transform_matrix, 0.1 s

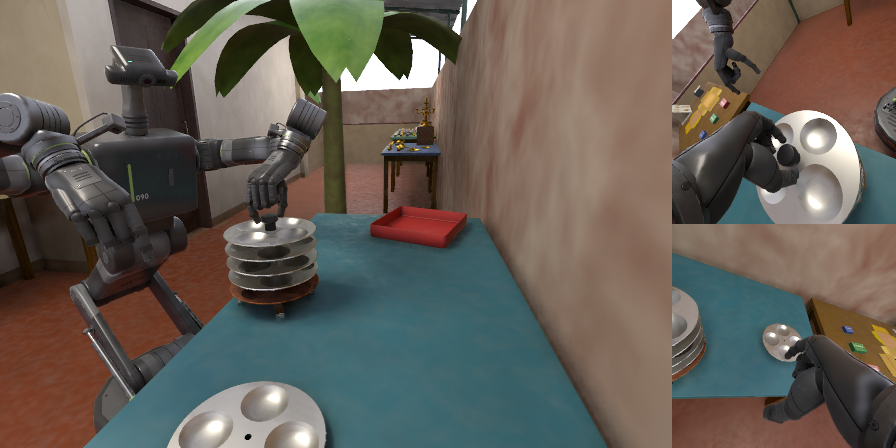R 588 -291 219, 0 21 -98, 100 0 0, 56, tips 15 -2 124, 15 95 125, 6 44 74, -10 40 66, -22 39 59. L 588 -5 203, -1 0 -100, 16 99 0, 27, tips 15 -18 124, 15 -76 125, 6 -44 74, -10 -40 66, -21 -39 59. Base. Camera 1149 -514 407, -57 76 -30, 81 59 -3
right matrix: 0.000 1.000 -0.001 0.588 0.979 0.001 0.205 -0.291 0.205 -0.001 -0.979 0.219; gripper: 0.056; thumb: 0.015 -0.002 0.124; index: 0.015 0.095 0.125; middle: 0.006 0.044 0.074; ring: -0.010 0.040 0.066; little: -0.022 0.039 0.059
left matrix: -0.988 0.157 -0.012 0.588 0.157 0.988 0.000 -0.005 0.012 -0.001 -1.000 0.203; gripper: 0.027; thumb: 0.015 -0.018 0.124; index: 0.015 -0.076 0.125; middle: 0.006 -0.044 0.074; ring: -0.010 -0.040 0.066; little: -0.021 -0.039 0.059
base: 0.000 0.000 0.000

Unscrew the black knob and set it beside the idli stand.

right matrix: 0.000 1.000 -0.001 0.588 0.979 0.001 0.206 -0.292 0.206 -0.001 -0.979 0.219; index: 0.015 0.094 0.125; little: -0.021 0.039 0.059
left matrix: -0.960 0.279 -0.003 0.589 0.279 0.960 0.000 -0.005 0.003 -0.001 -1.000 0.201; gripper: 0.020; thumb: 0.015 -0.023 0.124; index: 0.015 -0.072 0.125; middle: 0.006 -0.043 0.074
